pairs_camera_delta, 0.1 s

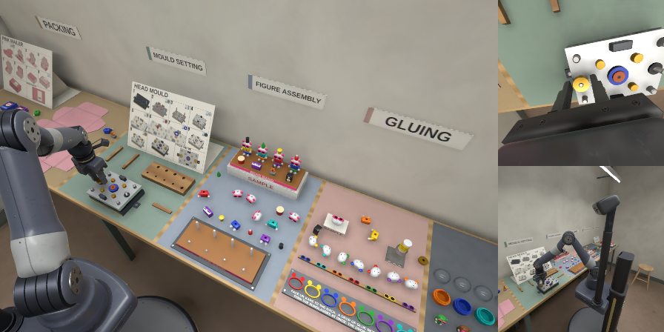R -591 52 1116, 0 67 74, 93 27 -24, 37. Base. Camera 1736, 0 -67 -74

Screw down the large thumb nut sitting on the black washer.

position x=+0 y=+0 z=+0 rotation rx=+0.0 ry=-18.7 rz=-20.6 | base forward=+0 left=+0 turn_left=+0.0
